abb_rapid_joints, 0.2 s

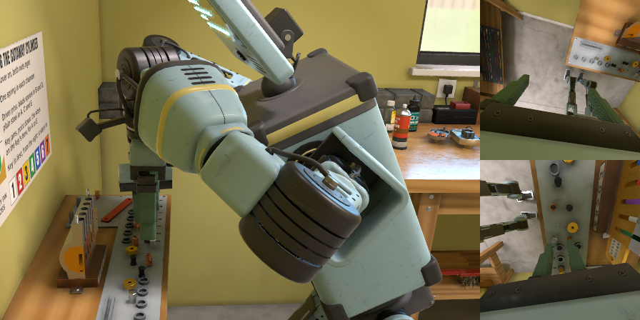R joints 139 20 -110 119 -76 71 -8, 383 -49 86, 0 0 -100, 99 17 0, 26. L joints 155 67 -94 124 120 -107 61, 352 306 267, 1 0 -100, 0 -100 0, 110. Torso joints 408. Base. Camera 310 1020 608, -12 -93 -34, -99 11 4
T_ROB_R: MoveAbsJ [139.4,20.3,-109.8,118.6,-75.8,70.5,-7.6], vmax, fine, tool0;
T_ROB_R: g_MoveTo 26.3;
T_ROB_L: MoveAbsJ [154.9,67.1,-94.1,123.9,120.3,-106.8,60.9], vmax, fine, tool0;
T_ROB_L: g_MoveTo 110.0;
Set_torso [408.4];
Set_base [0.0,0.0,0.0];

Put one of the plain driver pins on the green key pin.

T_ROB_R: MoveAbsJ [137.2,21.5,-112.6,122.4,-80.6,68.0,-4.4], vmax, fine, tool0;
Set_base [0.0,-0.1,0.0];
